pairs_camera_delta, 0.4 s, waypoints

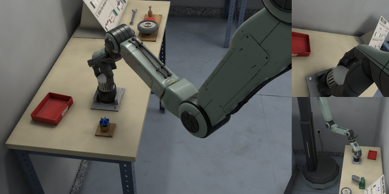R -145 -59 1180, 3 75 66, -50 -56 66, 49, tips 19 21 149, 30 89 149, 6 89 150, -13 50 68. Camera 1657, -3 -75 -66

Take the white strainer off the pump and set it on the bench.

position x=+0 y=-22 z=-18 rotation rx=+0.2 ry=+0.0 rz=+0.2 grip=-15 thumb thumb_x=+5 thumb_y=+53 thumb_z=-20 index index_x=-3 index_y=-28 index_z=-8 middle middle_x=+0 middle_y=-28 middle_z=-10 ring ring_x=+0 ring_y=+0 ring_z=+0
